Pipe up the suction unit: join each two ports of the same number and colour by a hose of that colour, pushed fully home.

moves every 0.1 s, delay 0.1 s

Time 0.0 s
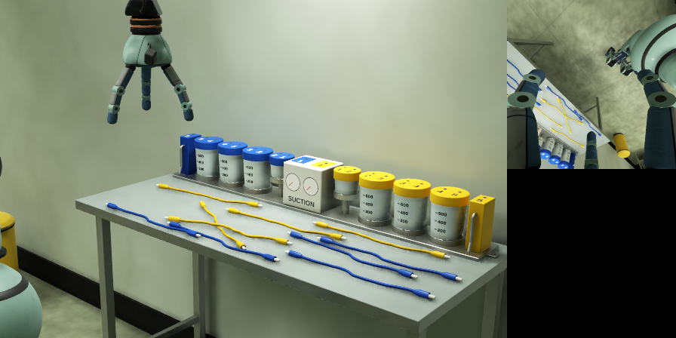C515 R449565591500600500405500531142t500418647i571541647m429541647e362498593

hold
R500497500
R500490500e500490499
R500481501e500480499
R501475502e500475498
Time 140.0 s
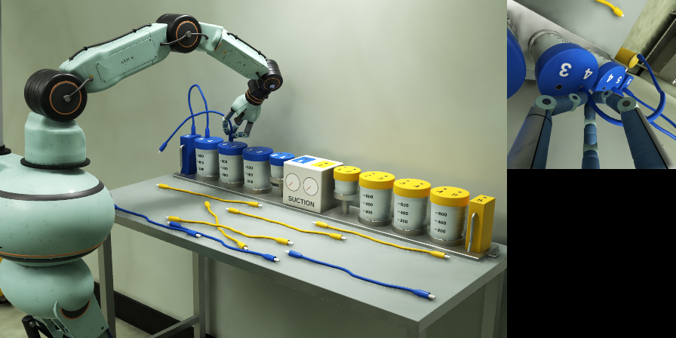C515 R483623810454578543447437556008t500485643i510503646m490503646e449540734

hold
hold
hold
R500503500t500521487i465482469m534483470
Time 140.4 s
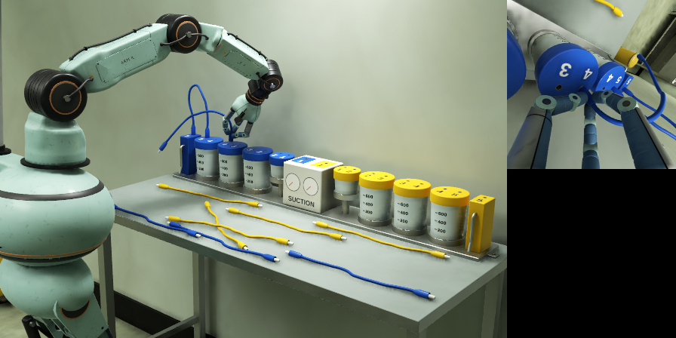C515 R483623810454578543447437556008t500485643i510503646m490503646e449540734

R500505500t500528481i459479457m540480458
R500508500t500528480i458479455m541479456
R500510501t500528480i458478455
R499512501
R499513501t500527481i458477453m542478454
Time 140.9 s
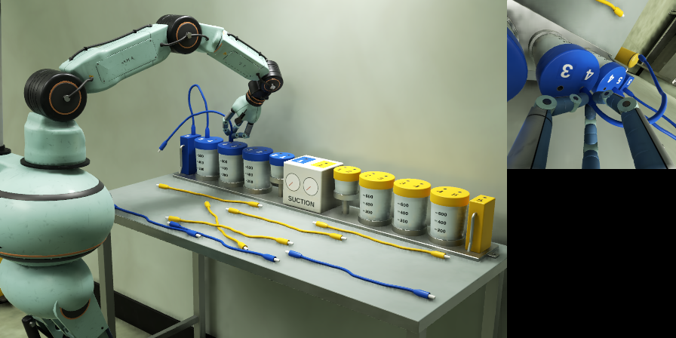C515 R483624810454577543447437556007t500487641i510504646m490504646e449541734

R499514501i457476452m542477453
R499514501
R499512502
R499514502
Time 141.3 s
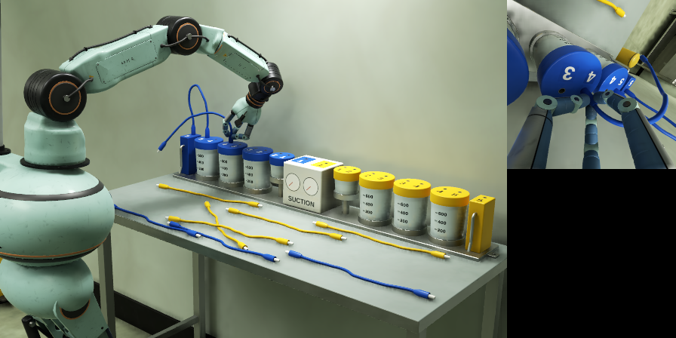C515 R483625809454577544446437556006t500489641i510505646m491505646e450542734

R499515502
R499515502
R499516502
hold
hold
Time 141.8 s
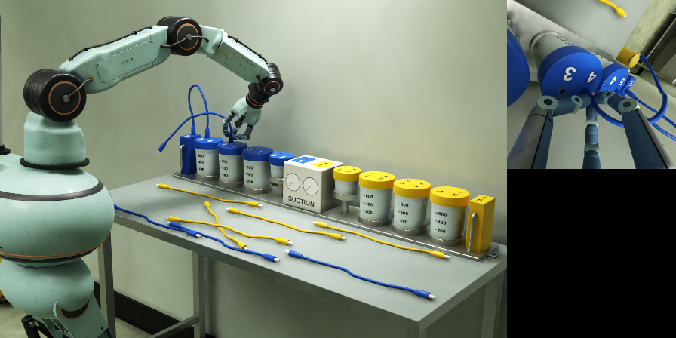C515 R483626809454577544447437556006t500490640i510507646m491506646e450542734

hold
hold
hold
R499506502t500522484i458475453m541475455
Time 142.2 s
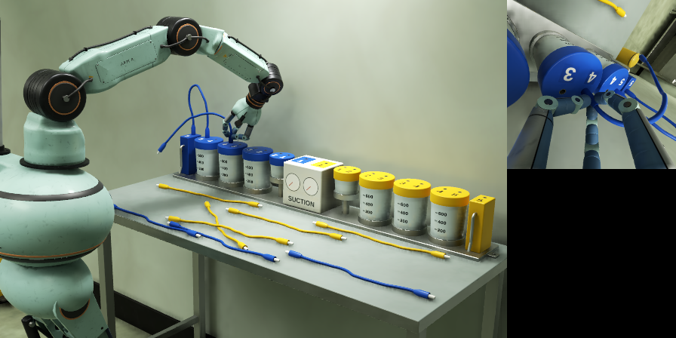C515 R483626809454577544447437556006t500490640i510507646m491506646e450542734

R499498502t500512493i470481473m529482474
R499498502t500495503i496497494m503498495
R499498501t500485506i512508500m487509501
R500492501t500484506i514510500m485511501
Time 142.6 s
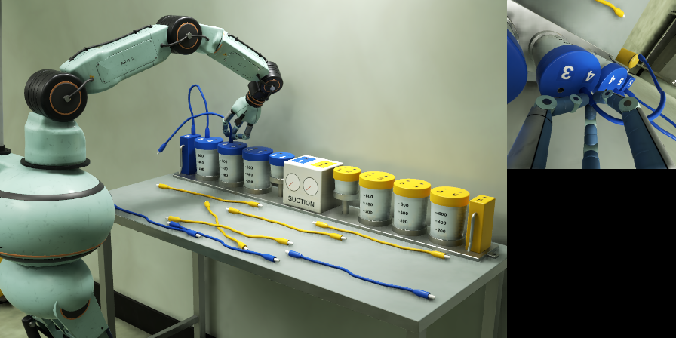C515 R483625810454578543447437557012t500484643i512506645m489505644e449541734

R500485500t500484504i515511501m484511502
R496478500500500499500t500495501i507505501m493504501
R489473502500500498500i501501501
R475470506500500496500t500503499m501499500
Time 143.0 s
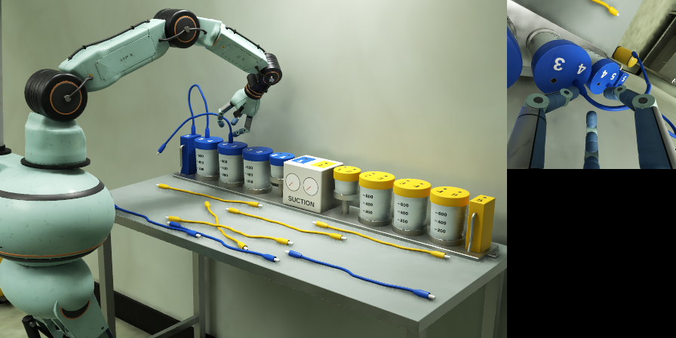C515 R481615810455578543446438556042t500471647i525515647m475515647e446533733

R462472509499500495500
R455474511499499494500t500501500i499499500
R453476512499499493500
R453482511499500492500
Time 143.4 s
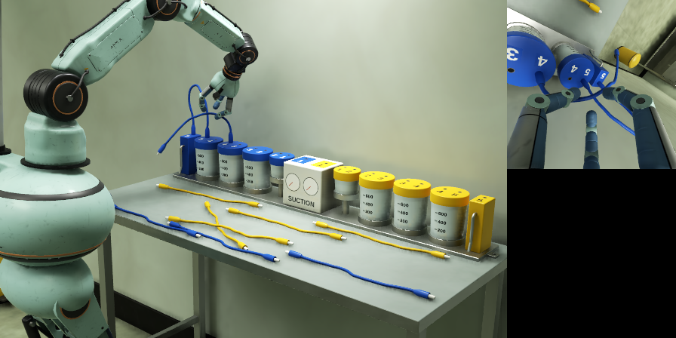C515 R463604815463583542440444557039t500472647i524514647m476514647e431515732

R451488512499500490500
R449495511499499489500
R448502509499499488500
R455516502499500489500
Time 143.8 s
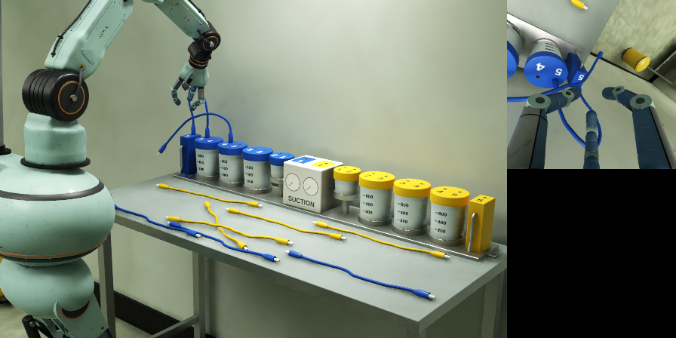C515 R442602820476588541432455557039t500473647i523514647m476514647e415503731

R461528494499500491500
R471538486499500493500
R479542482500500495500
R486535484500500496500
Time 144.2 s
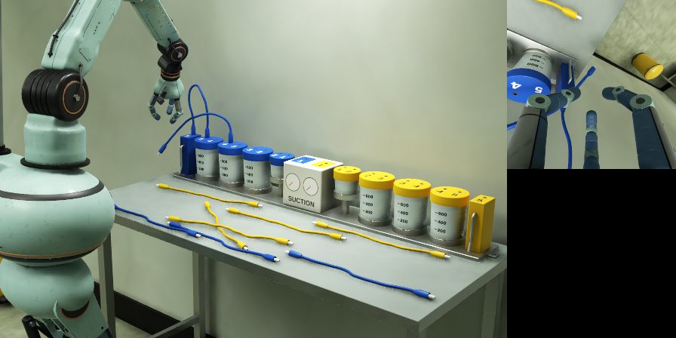C515 R428616816487590541427463558039t500473647i523514647m476514647e409501733

R490526488
R495513494499500499500
R498505498
hold
